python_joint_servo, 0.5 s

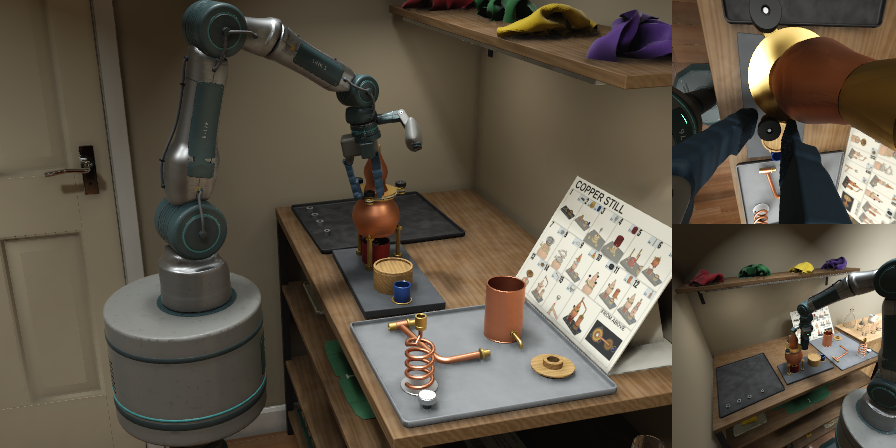R joints -17 7 115 -7 49 129, 481 116 228, 17 -4 -98, 94 -30 18, 34. Torso joints 152. Base. Camera -52 -1566 825, 23 90 -36, 97 -26 -2
arm.servo_j([-0.299, 0.114, 2.013, -0.119, 0.861, 2.254])
arm.gripper.move(0.034)
torso.move(0.152)
base.move(0.000, 0.000, 0.000)

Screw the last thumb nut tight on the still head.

arm.servo_j([-0.241, 0.114, 2.013, 0.107, 0.855, 1.058])
